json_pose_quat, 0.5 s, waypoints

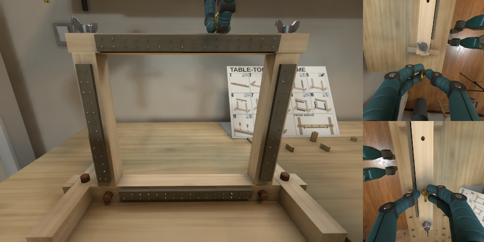R 470 -59 325, 3 -1 -100, 100 2 3, 14, tips 0 -15 146, 12 14 147, -12 16 147. L 466 190 375, 2 0 -100, -100 -6 -2, 2, tips 0 11 145, 12 -8 146, -12 -9 146. Base. Head 0 18. Camera 201 0 259, 95 0 -32, 0 -100 0
{"right": {"position": [0.470, -0.059, 0.325], "rotation": [0.013, 0.701, 0.713, 0.007], "gripper": 0.014, "thumb": [0.000, -0.015, 0.146], "index": [0.012, 0.014, 0.147], "middle": [-0.012, 0.016, 0.147]}, "left": {"position": [0.466, 0.190, 0.375], "rotation": [0.006, -0.728, 0.685, -0.006], "gripper": 0.002, "thumb": [0.000, 0.011, 0.145], "index": [0.012, -0.008, 0.146], "middle": [-0.012, -0.009, 0.146]}, "base": [0.000, 0.000, 0.000], "head": [0.000, 0.322]}

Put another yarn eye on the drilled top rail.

{"right": {"position": [0.470, -0.059, 0.331], "gripper": 0.019, "thumb": [0.000, -0.018, 0.146], "index": [0.012, 0.018, 0.147], "middle": [-0.012, 0.018, 0.147]}, "left": {"position": [0.466, 0.190, 0.376], "gripper": 0.000, "thumb": [0.000, 0.004, 0.142], "index": [0.012, -0.003, 0.144], "middle": [-0.012, -0.002, 0.143]}}
